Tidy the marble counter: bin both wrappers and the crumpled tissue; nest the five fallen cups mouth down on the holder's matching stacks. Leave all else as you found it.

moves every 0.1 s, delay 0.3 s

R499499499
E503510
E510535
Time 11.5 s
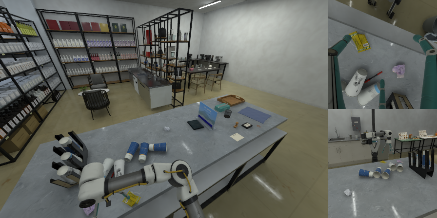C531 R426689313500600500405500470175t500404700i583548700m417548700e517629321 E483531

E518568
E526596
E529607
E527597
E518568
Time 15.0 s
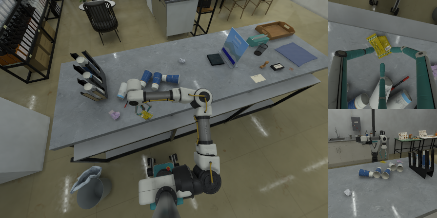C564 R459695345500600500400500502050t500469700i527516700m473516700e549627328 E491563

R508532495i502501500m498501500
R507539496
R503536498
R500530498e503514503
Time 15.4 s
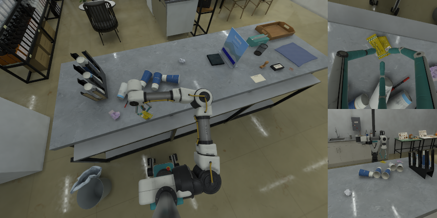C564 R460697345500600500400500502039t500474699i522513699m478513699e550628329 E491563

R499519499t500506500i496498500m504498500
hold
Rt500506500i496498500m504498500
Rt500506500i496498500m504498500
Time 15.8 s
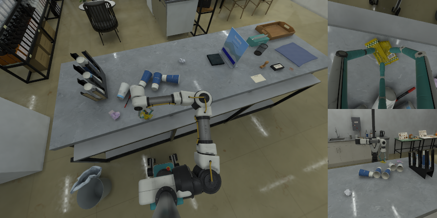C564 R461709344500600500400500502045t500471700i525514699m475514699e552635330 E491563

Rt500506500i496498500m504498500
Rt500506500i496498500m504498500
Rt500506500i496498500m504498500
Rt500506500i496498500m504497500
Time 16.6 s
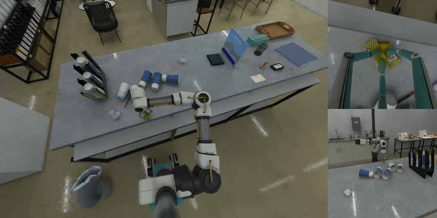C564 R461712344500600500400500502023t500485700i517510699m483510699e552636331 E491563

Rt500507499i495497500m505497500
Rt500507499i495497499m505497499
Rt500506499i494496499m506497499
Rt500506499i494496499
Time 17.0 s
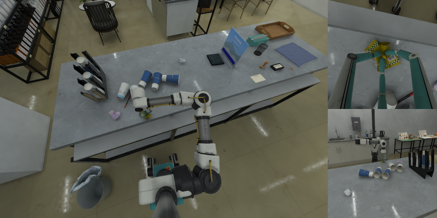C564 R461712344500600500400500502013t500492700i513508700m487507700e552635331 E491563

Rt500502499i494496499
Ri493496499m506496499
Rt500503499i496497498m503498499
Rt500508497i491495496m508496497
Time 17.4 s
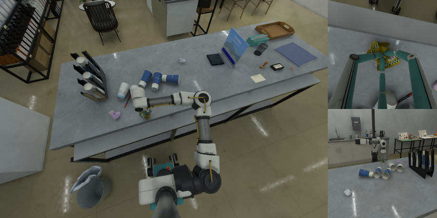C564 R461712344500600500400500502006t500496700i510506700m490506700e552635331 E491563

Rt500513495i487492493m513493494
Rt500514494i484490493m516491493
R499493499
R499481499
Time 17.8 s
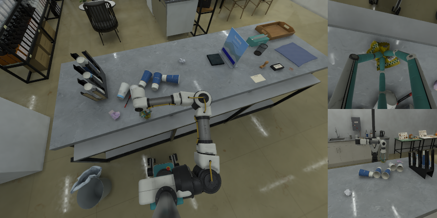C564 R461712344500600500400500502004t500496700i509506700m490505700e552635331 E491563

R499465499
R499452499
R499445498
R499442499e497471492
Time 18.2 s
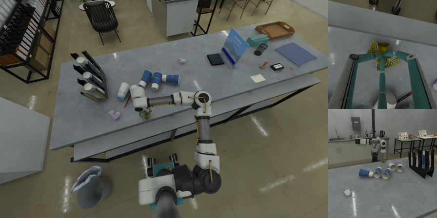C564 R461710344500600500400500502003t500496700i508506700m491505700e552635330 E491563

R499445498
R499450498
R499460498500501500500
R500471500
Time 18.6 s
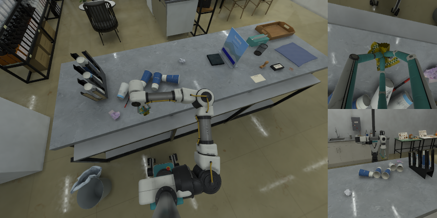C564 R461695344500600500400500502003t500496700i507506700m491505700e552627328 E491563

R500482500
hold
hold
hold
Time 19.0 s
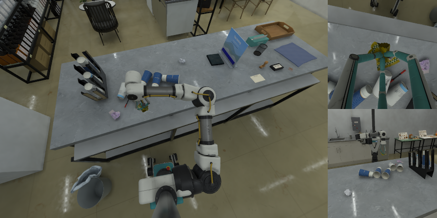C564 R461679345500600500400500503003t500497700i507507700m491506700e550620327 E491563

hold
R499499498
hold
B500502503
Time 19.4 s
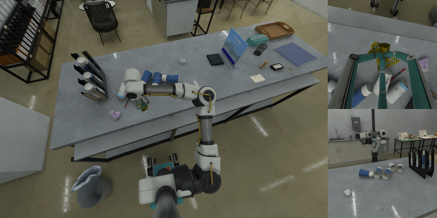C564 R461677345500600500400500503003t500497700i506507700m491506700e550620326 E491563

B501506511
B503513521
B504520532
B504526542
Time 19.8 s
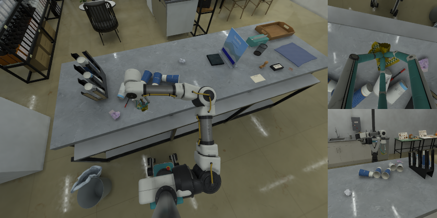C564 R461677345500600500400500503003t500497700i506507700m491506700e550619326 E491563

B505531552
B506536560
B506541567
B506544573
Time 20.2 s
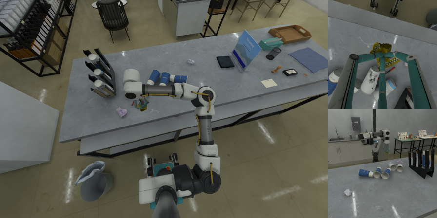C564 R459677345500600500400500503003t500497700i506507700m491506700e546619326 E491563

B506547578
B507549582
B507551585
B507552586
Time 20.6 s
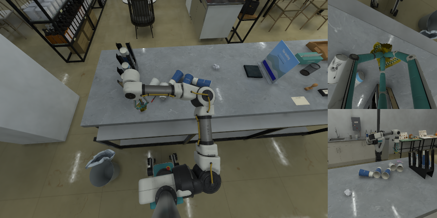C564 R459677345500600500400500503003t500496700i506507700m491506700e547619326 E491563

B506552586
B506550584
B506548581
B506545576
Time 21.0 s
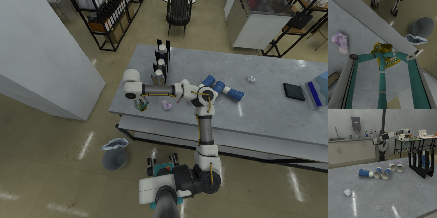C564 R460677345500600500400500503003t500496700i506507700m491506700e548619326 E491563

B506542570
B506538563
B505534555
B504528547
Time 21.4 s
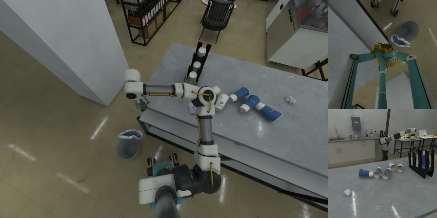C564 R461677345500600500400500503003t500496700i506507700m491506700e550619326 E491563

B504522538
B503516527
B502510516
hold
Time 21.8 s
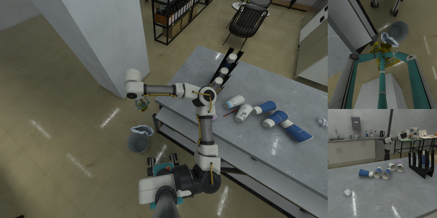C564 R462677345500600500400500503003t500496700i505507700m491505700e552619326 E491563

hold
hold
hold
hold
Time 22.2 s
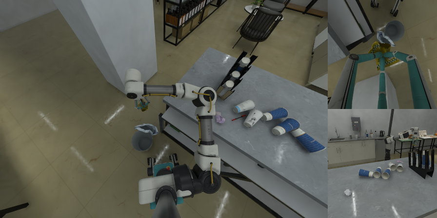C564 R463677345501600500400501503002t500496700i505507700m491505700e553619327 E491563

hold
hold
hold
hold
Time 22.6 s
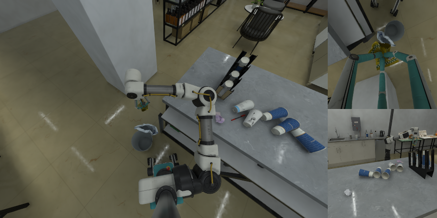C564 R462677345500600500400500503002t500496700i505507699m491505700e550620326 E491563

hold
hold
R494513495501498500500
R488530490501497501500
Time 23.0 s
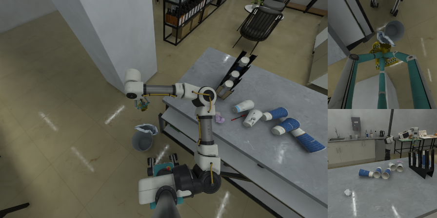C564 R461677345500600500400500503003t500496700i505507699m490505700e550620326 E491563

R481551484502494502500
R477563481502493503500e494531510
R474571478503492503500e489535510
R472575477503492503500e486537509
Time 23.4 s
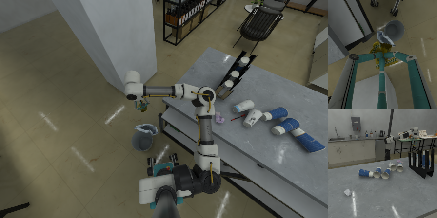C564 R460681344500600501400500502003t500497700i505507699m490505700e549621327 E491563

R472577476503491503500e482540508
R472578477503491504500e482542507
R474577477503491504500
R475578478503492504500
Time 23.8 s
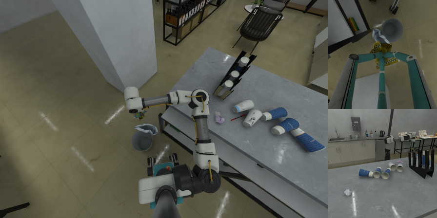C564 R452704338497600503400497493003t500497700i505508699m490505700e546632331 E491563

R477579481503493504500
R478580482503494504500e482549499
R480581483503495504500e483549496
R482582484503496504500e484550494
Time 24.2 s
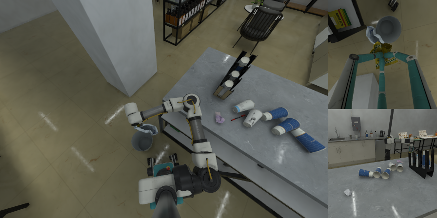C564 R443731331493600506402494483003t500497699i504508699m490504700e539646332 E491563

R485582486504496505500e486553491
R487583488504497505500e489555489
R489583490504498505500e491557486
R491584491503499505500e491558483
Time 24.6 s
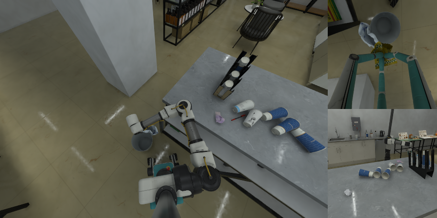C564 R435758325488599508403491476003t500498699i504509700m489504700e532663331 E491563

R493585492503499505500e493558479
R494585493504499505500e493558475
R495585494504500505500e493559471
R494585494504500505500e491559467
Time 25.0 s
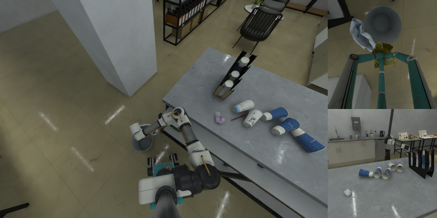C564 R431787322483598511405487473003t500499698i504510700m489503701e528682327 E491563

R495584495504500506500e493561460
R495582495504500506500e494563452
R496573495e494559449
R497562496503500504500e493551449
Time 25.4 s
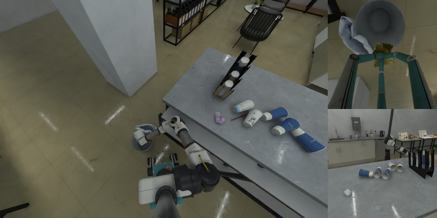C564 R429816320478596515406483472003t500499698i505510700m488503701e524701318 E491563

R498544498e493536460
R500529499502501502500t500510497i488487494e494522472
R499514500t500501499i496491496m510497495
Rt500484501i510500499m496505498
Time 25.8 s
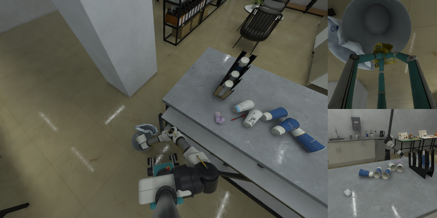C564 R426842318473595517407479471003t500499698i505510700m488503701e521721302 E491563

Rt500472501i520505500m487511499
Rt500473501i521508501m483512501
Rt500486500m488507500
Ri504502500m496502500
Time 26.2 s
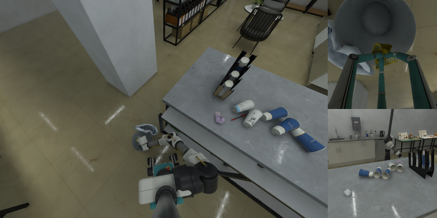C564 R426849319472594519407478471005t500494699i507507699m489504699e520727295 E491563

Rt500501500
hold
hold
R501499500
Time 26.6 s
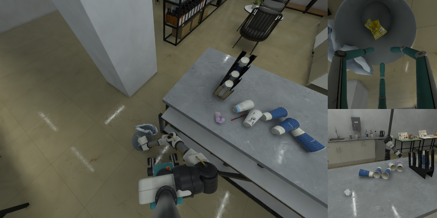C564 R426849319471594519407477471049t500469699i527515700m473515699e520727295 E491563

hold
hold
hold
hold
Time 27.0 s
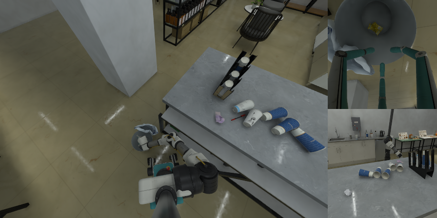C564 R426849319471594519407477471048t500470700i527515700m474515700e520727295 E491563

R503484501500501499500
R506467502499503499500
R509445504498505498500
R511431503497506497500e528468542
R512421504496507497500e526462543
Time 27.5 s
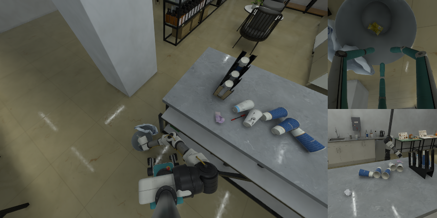C564 R427849319472594519407478472048t500470700i527515700m474515700e521726296 E491563

R514417504496507496500e524458541
R514415504496508496500e522458536
R514414504496508496500e519458532
R515415504495508496500e518458529
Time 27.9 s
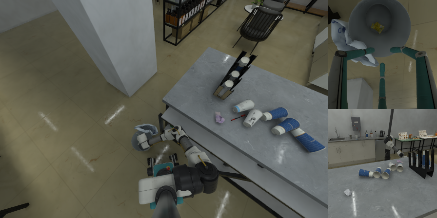C564 R430828320475595518405479478048t500470700i527515700m474515700e530717308 E491563

R518416505495507496500e518457526
R521417506496507496500e519456524
R523418507496507496500e520456521
R526419508496508496500e521456519
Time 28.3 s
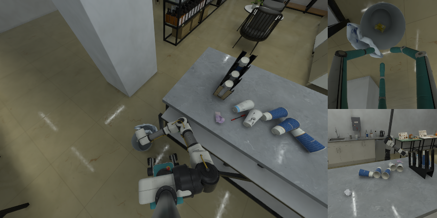C564 R436799322480597516402481488048t500470700i527515700m474515700e538703320 E491563

R529420509496507496500e524455517
R533421509496507496500
R536423510496507496500
R539425511496507496500
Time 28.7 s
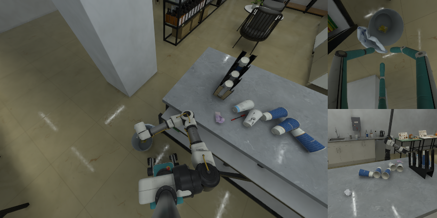C564 R444772324484598513401484497048t500470700i527515700m474515700e545689327 E491563

R541426512496507496500
R543428513496507496500
R545429513496507496500e536455500
R546430514496506496500
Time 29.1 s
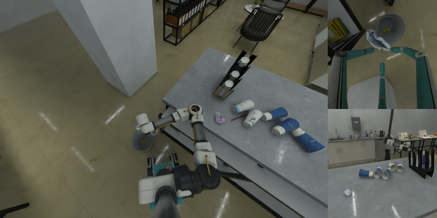C564 R456746327488599511401488506048t500470700i527515700m474515700e555674331 E491563

R547430514496506496500
R547430514496506496500
R547430513496507496500e534458488
R546430513496507497500e533449484
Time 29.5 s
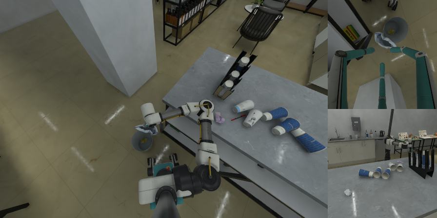C564 R471722332493599507401492514048t500470700i527515700m474515700e568659331 E491563

R545432513497506497500e532447481
R540439511497505497500e528450480
R533449509497504497500e521459482
R523463507498503498500e514469486
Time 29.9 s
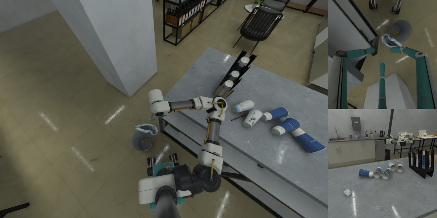C564 R488699337497600504403496522048t500470700i527515700m474515700e579645328 E491563

R515475504e510479489
R508487502500501499500e506490494
R503494500500501499500e504497497
Re502500499
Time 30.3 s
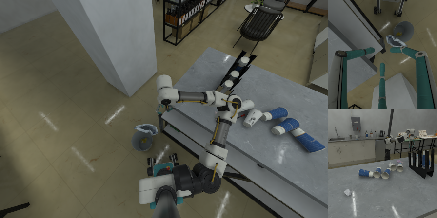C564 R500680341499600500404499527048t500470700i527515700m474515700e587630322 E491563

hold
hold
hold
hold
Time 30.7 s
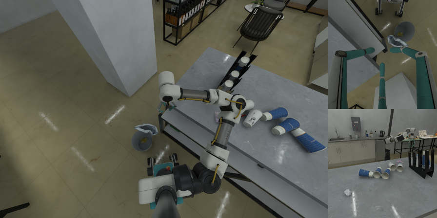C564 R502677341500600500404500528048t500470700i527515700m474515700e588626320 E491563

hold
R498499498
hold
hold
B499496497
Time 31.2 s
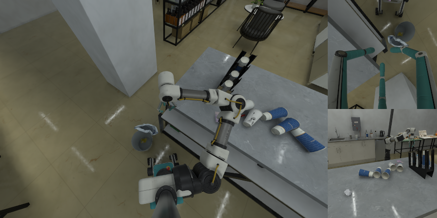C564 R502677341500600500404500528048t500470700i527515700m474515700e588626320 E491563

R499498499 B495485489
B490470477
B485456465
R509499499 B482447457
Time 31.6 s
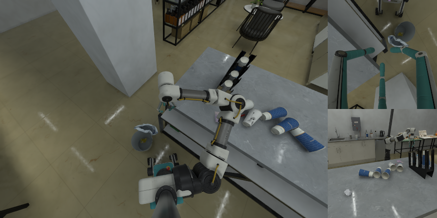C564 R503678341500600500404500528048t500470700i527515700m474515700e589626320 E491563

B480444455
B481447457
B484456463
B489469472
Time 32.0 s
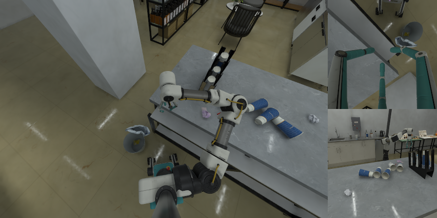C564 R505677341500600500404500528048t500470700i527515700m474515700e588627322 E491563

B494485485
hold
hold
hold
